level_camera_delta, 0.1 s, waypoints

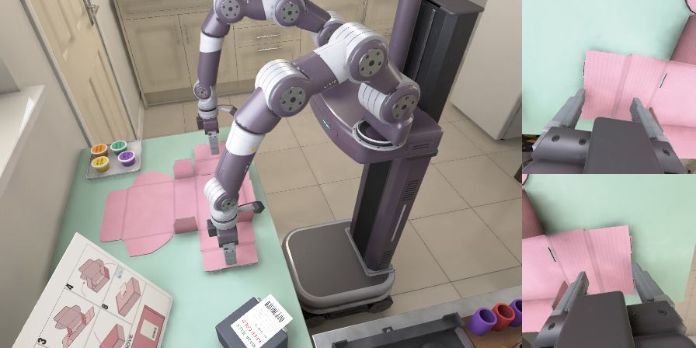R -198 788 1013, 1 100 -7, -19 7 98, 80. L -113 789 564, -3 100 7, -18 -8 98, 83. Base. Camera 833, -2 68 73, 100 3 0

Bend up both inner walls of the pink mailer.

R500519502499500499514 L502519494501500500511 B500500500
